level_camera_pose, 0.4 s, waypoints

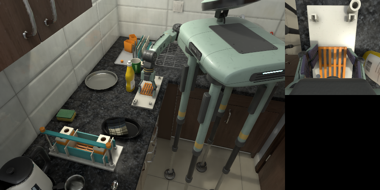R 28 875 1043, -6 97 -22, -96 0 27, 83. Base. Camera 907, 0 65 76, 100 0 0
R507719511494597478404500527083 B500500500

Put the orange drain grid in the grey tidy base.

R507719511494597479404500527093
